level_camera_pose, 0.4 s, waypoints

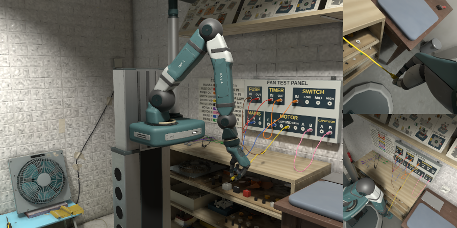R 256 428 1219, -25 91 32, 71 40 -58, 0, tips 15 36 124, 16 56 125, 6 45 63. Base. Camera 457, 0 14 99, 100 1 0
R564607555475591532571540442000t500500500i500500500m500500500 B500500500

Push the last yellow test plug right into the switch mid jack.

R564607554475591532571540442000t501515495i503483493
